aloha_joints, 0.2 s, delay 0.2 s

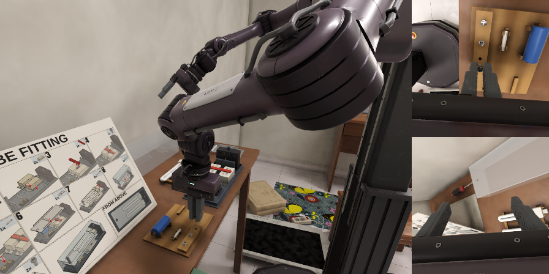R joints 76 52 -101 102 -24 -18 -24, 588 -107 266, 56 42 -71, -29 -70 -65, 90. L joints 26 50 -61 94 -64 -37 17, 366 239 59, 0 -1 -100, 99 -13 0, 8. Torso joints 918. Base. Camera 214 703 454, 25 -90 -35, -96 -28 2
[0.459, 0.866, -1.058, 1.640, -1.126, -0.649, 0.298, 0.07, 1.325, 0.899, -1.761, 1.778, -0.414, -0.307, -0.418, 0.81, 0.918, 0.000, 0.000, 0.000]

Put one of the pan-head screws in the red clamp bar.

[0.623, 0.802, -1.141, 1.772, -1.349, -0.657, 0.613, 0.00, 1.327, 0.899, -1.761, 1.777, -0.416, -0.306, -0.416, 0.81, 0.917, 0.000, 0.000, 0.000]
